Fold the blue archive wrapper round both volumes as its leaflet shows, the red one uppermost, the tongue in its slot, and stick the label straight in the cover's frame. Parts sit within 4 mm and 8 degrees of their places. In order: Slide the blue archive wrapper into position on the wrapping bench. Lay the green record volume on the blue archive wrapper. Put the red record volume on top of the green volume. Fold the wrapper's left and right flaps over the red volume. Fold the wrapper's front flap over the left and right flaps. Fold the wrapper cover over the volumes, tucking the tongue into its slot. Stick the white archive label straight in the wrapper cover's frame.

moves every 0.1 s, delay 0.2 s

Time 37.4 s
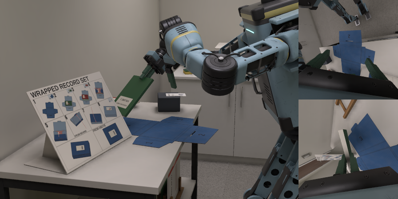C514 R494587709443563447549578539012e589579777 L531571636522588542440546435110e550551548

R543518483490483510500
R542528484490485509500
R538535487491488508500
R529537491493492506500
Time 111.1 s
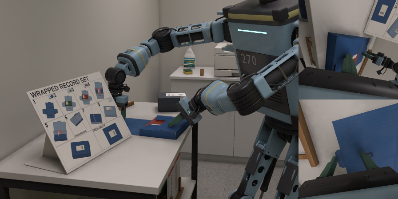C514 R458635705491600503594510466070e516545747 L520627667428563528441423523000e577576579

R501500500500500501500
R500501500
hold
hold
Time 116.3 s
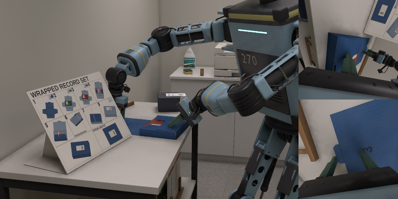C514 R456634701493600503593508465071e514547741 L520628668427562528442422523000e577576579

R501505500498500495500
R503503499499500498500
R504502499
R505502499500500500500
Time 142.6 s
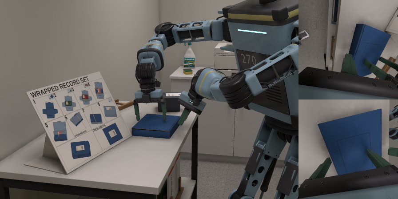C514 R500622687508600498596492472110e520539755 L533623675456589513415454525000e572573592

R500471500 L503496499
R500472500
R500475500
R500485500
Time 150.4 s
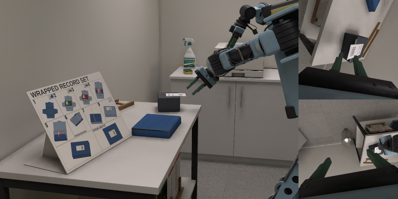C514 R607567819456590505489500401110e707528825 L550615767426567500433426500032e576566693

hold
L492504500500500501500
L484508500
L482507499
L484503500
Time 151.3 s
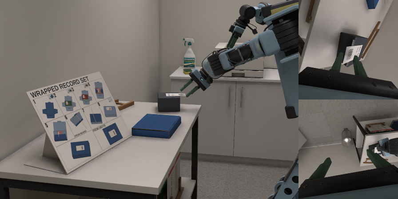C514 R607567819456590505489500401110e707528825 L542618767425567500433425500032e575566692

hold
L500500500500500500468
hold
L500500500
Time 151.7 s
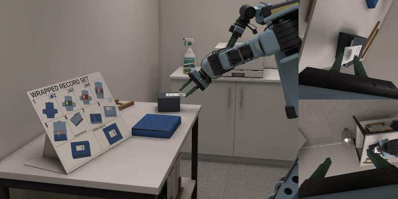C514 R607567819456590505489500401110e707528825 L541618767426567500433426500028e575566692

hold
hold
hold
hold
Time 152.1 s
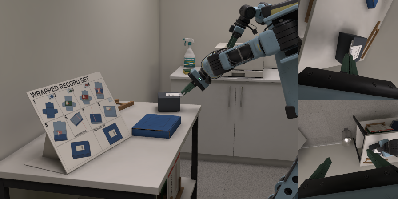C514 R607567819456590505489500401110e707528825 L541618767425567500433425500000e575566692

hold
L499495500
L498489500
L496483500
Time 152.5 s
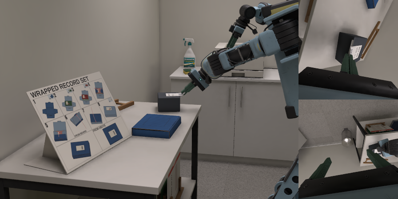C514 R607567819456590505489500401110e707528825 L541617767425567500433425500000e575565692

L494479500
L494474500e490485499
L496470500
L497465500
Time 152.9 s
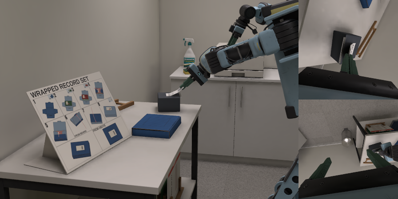C514 R606567819456590505489500401110e707528825 L539608767426567500433426500000e572561691

L500466500
L500479500
L500493500
hold
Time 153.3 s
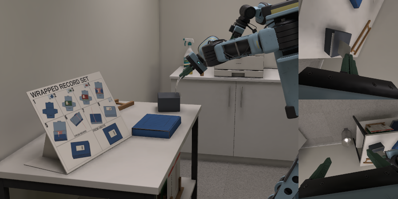C514 R607567819456590505489500401110e707528825 L538595767425567500433425500000e569555691

hold
R500500500
Le497488501
Le495478502
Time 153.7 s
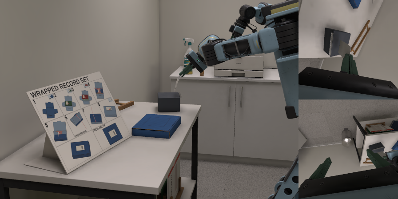C514 R607567819456590505489500401110e707528825 L538594767425567500433425500000e569555691

Le495475503
Le497475504
L500500501e499475504
Re500496500 L500499501e501474505
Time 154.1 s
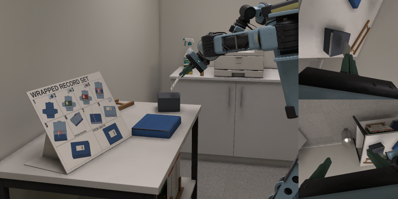C514 R607567819457590505489500401110e707528825 L538595767425566500434425500000e567545692

Le503475505
Le505475506
Le507475506
Le509476507
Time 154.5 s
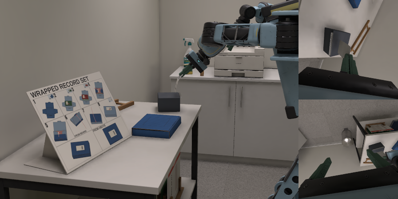C514 R607567819456590505489500401110e707527825 L538595767425566500434425500000e568533695

Le509479506
hold
L500499500
hold
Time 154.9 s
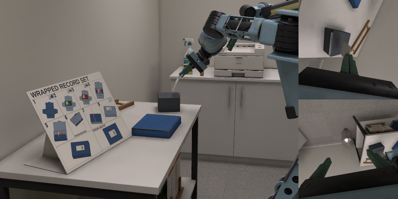C514 R607567819457590505489500401110e707527825 L538595767425567500433425500000e571526698

hold
hold
L499488495502497498500e493497493
L496476487503492496500e487490486
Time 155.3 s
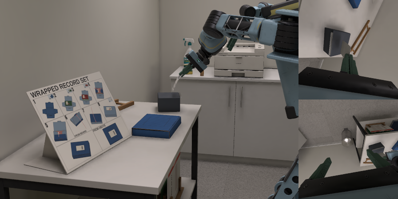C514 R607567819456590505489500401110e707527825 L538594767426567499433426500000e571526697

L489472471504485493500
L485476458506480491500
L481479450506478491500
L480487445505478492500e475484462
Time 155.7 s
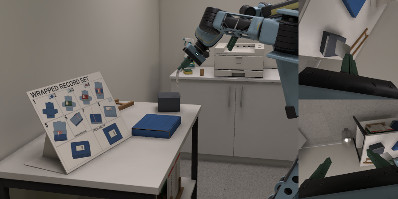C514 R607567819456590505489500401110e707527825 L534583756433574490429433481000e563520688

L479494443504478493500e478485462
L479497443503478494500e480491461
L479500443502478494500e481498460
L479502443502478495500e483501460
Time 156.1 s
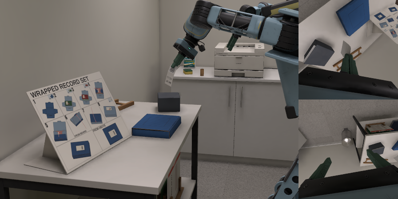C514 R607567819456590505489500401110e707527825 L525580731448581475433443453000e552514670

L480507443501478495500e486503462
L480508445500478496500e489504464
L480512446500479497500e490508466
L480516446499479497500e492510468
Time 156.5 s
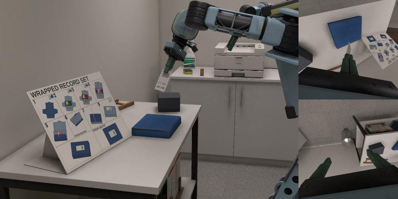C514 R607567819456590505489500401110e707527825 L516581706464585462449448432000e546515653

L481519449498480498500e494512474
L483523455498482499500e496513478
L487527464498486499500
L490525475498490499500
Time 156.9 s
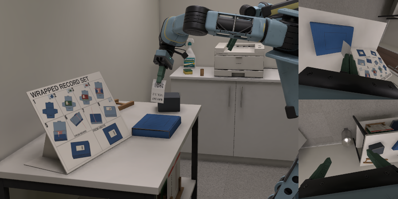C514 R607567819456590505489500401110e707527825 L508591684480585452470448420000e543520641

L495523486499495500500
L498517494
L499510498
hold
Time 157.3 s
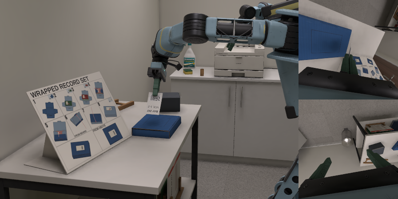C514 R606567819457590505489500401110e707527825 L505600676485585449477447418000e542526638

hold
hold
hold
hold
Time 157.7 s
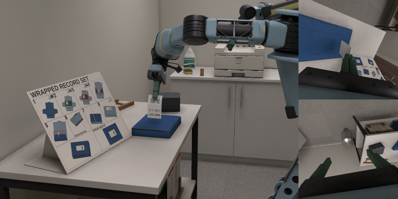C514 R607567819456590505489500401110e707527825 L505601676485585449477447418000e542527638

hold
L500509502
L500517504500501499500
L501518507
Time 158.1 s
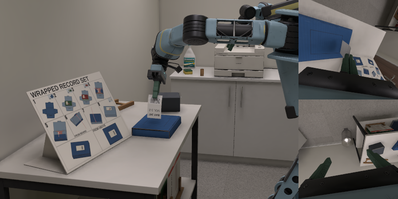C514 R607567819456590505489500401110e707527825 L505603676485585449477447418000e542528639

L502514510500501500500
L503513513
L505512515
L505511517e503505518
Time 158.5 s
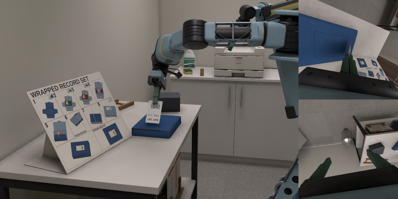C514 R607567819457590505489500401110e707527825 L506610681485585449476447419000e543532644

L505511517
L505510515
L504509512
L502506507
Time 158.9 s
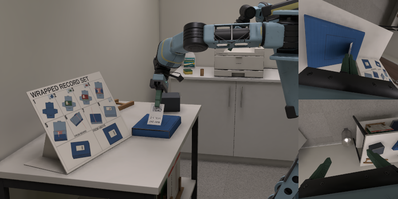C514 R607567819457590505489500401110e707527825 L508615688485585449476447419000e544535651

hold
hold
hold
hold
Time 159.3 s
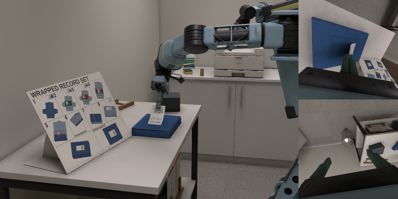C514 R607567819456590505489500401110e707527825 L509616690485585449476447419000e544537653

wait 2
L499500498
L498501496
L499503498
L501506501
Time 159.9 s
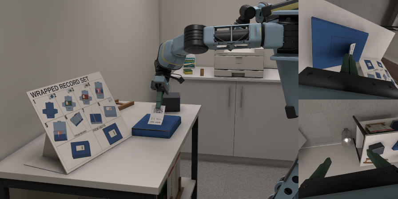C514 R607567819456590505489500401110e707527825 L508616689485585449476447419000e544537652

L501508502
L500508501
L500507501
L501506502
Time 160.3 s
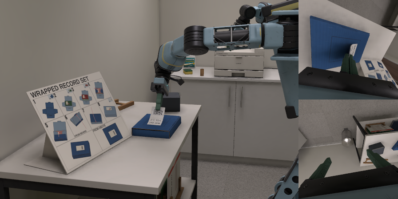C514 R607567819456590505489500401110e707527825 L508619689485585449476447419000e545539653

hold
hold
hold
hold
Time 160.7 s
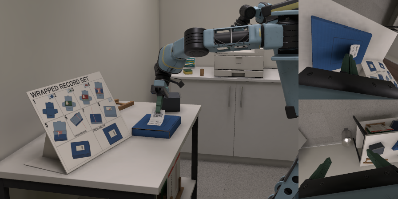C514 R607567819457590505489500401110e707527825 L508621690485585449476447419000e545540654

hold
hold
hold
L501506502
L501511504
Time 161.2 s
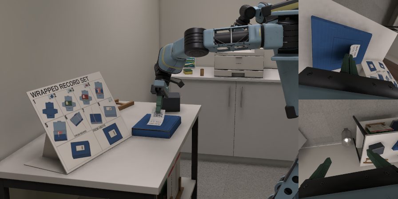C514 R607567819456590505489500401110e707527825 L508621690485585449476447419000e545540654

L502513504
L501511503500500500516
L501507502
hold
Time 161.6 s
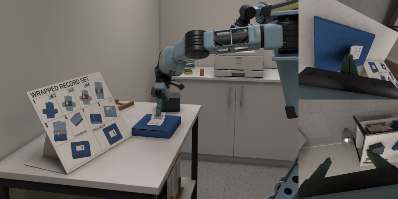C514 R606567819457590505489500401110e707527825 L509625691485585449476447419000e546543657

hold
hold
L500500501
L501500503
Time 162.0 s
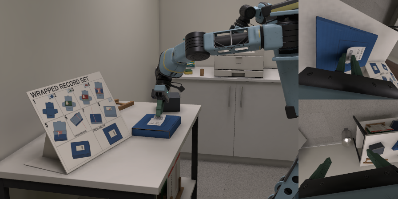C514 R607567819456590505489500401110e707527825 L509626691485585449475447419016e546544657

L503500509
L504499514
L505498515
L503495511501500500496
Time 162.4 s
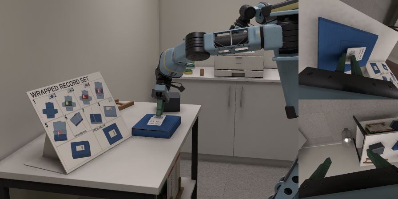C514 R607567819456590505489500401110e707527825 L510626694485585449475447419016e547545660

L500490501507500498500e493487486
L497485491515500495500e486479462
L495490482521500493500
L493498477524500492500
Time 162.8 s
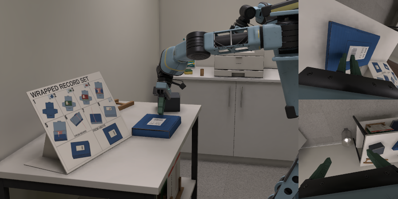C514 R607567819457590505489500401110e707527825 L511623697487589456474454415012e545540654

L493508475524500492500
L493513478522500494500
L495516484515500496500
L497515491508500498500
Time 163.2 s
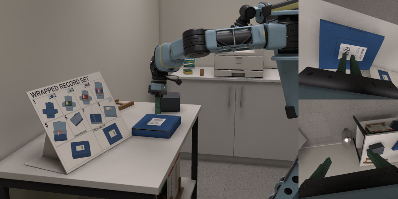C514 R606567819456590505489500401110e707526825 L508623687497599489471488405012e543540627

L499513497503500499500
L500510500
L500506501
L500505500
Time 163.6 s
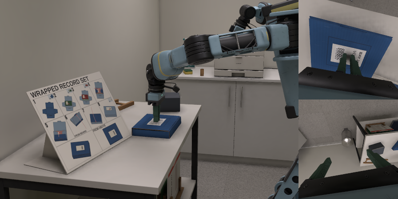C514 R607567819456590505489500401110e707526825 L507629684500600500471500404012e544544623

L500500500
L500495500500500500528
L500491500
L500492500500500500540e499492500
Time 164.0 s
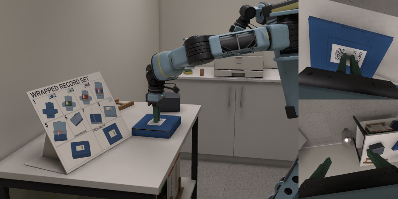C514 R606567819457590505489500401110e707527825 L507629684500600500471500404012e544543623

L501499500500500500540e499496502
L500505500
L500509500
L500511500
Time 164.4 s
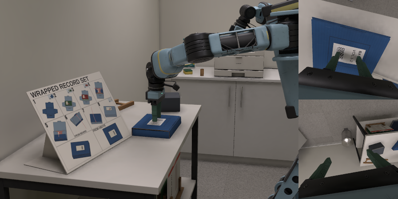C514 R607567819456590505489500401110e707526825 L507627684500600500471500404065e544542623

L500507500
L500504500
L500499500
L500494500
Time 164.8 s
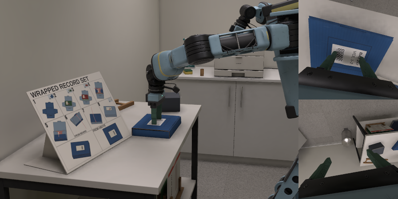C514 R607567819456590505489500401110e707526825 L507629684500600500471500404069e544543624

L500492500
hold
hold
hold
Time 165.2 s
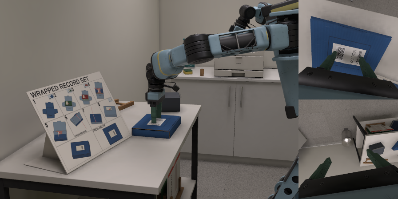C514 R607567819456590505489500401110e707526825 L507627684500600500471500404069e544542623

hold
hold
L503479500500500500540
L506457500
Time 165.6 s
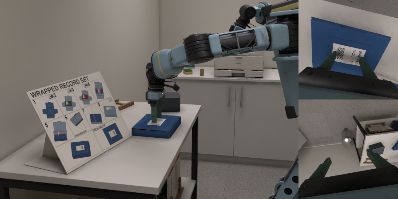C514 R606567819456590505489500401110e707526825 L507627684500600500471500404069e544542623

L508451500e500474488
L510459500
L508469500
L506478500
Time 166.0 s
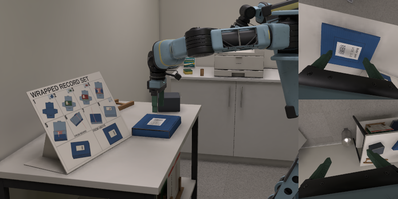C514 R607567819456590505489500401110e707527825 L510610684500600500471500404108e544533617

L503489500
L501495501
hold
hold
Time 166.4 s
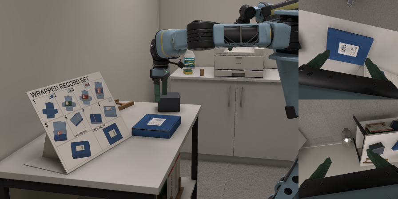C514 R607567819456590505489500401110e707527825 L512602684500600500471500404109e544530616

hold
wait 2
L494512501500500500460
L488525502500500500460
L485533502499500500460
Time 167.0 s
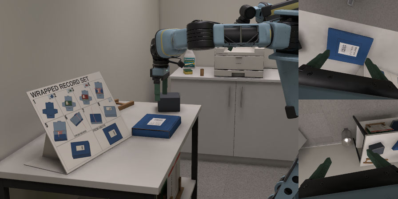C514 R607567819456590505489500401110e707527825 L511602684500600500471500404109e544531617

L485535502500500500460
L487535502500500500460e499515516
L489533502500500501460e499514516
L492527502500500501460
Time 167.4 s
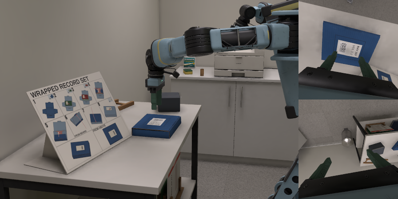C514 R606567819457590505489500401110e707527825 L505617685501600500471500404053e543539624

L496522500500500500468
L498513500
L499509500
L500506500
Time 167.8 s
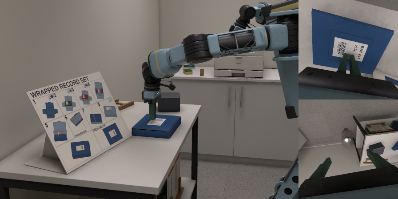C514 R606567819457590505489500401110e707527825 L502628686501600499471500404000e543544628

L500506500
hold
hold
hold
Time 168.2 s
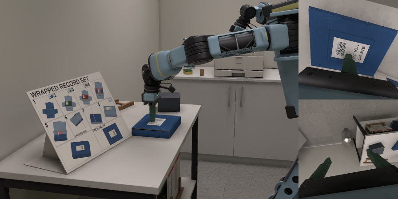C514 R607567819456590505489500401110e707526825 L502629685500600500471500404000e543544628

L503485500500500500540
L506463500500500500540
L507451500501499501540e499472485
L510457500500500500540
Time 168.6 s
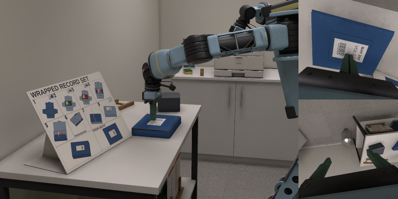C514 R606567819457590505489500401110e707527825 L503622686500600500471500404016e543540625

L509467500500500499540
L506479500500500499540
L503489500500500500540
L501496500500500500536
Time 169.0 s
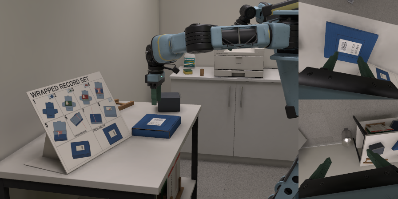C514 R607567819456590505489500401110e707526825 L507607686500600500471500404073e543533620

L500499500
hold
hold
hold
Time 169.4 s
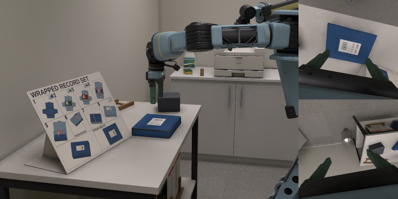C514 R607567819456590505489500401110e707526825 L507605686500600500471500404109e543532620

hold
hold
hold
hold
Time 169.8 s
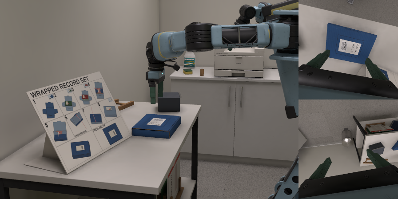C514 R607567819456590505489500401110e707526825 L507605686500600500471500404109e543532620

hold
hold
hold
hold
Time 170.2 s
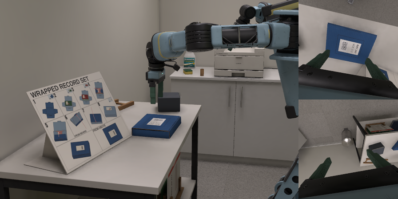C514 R607567819456590505489500401110e707526825 L507605686500600500471500404109e543532620

done
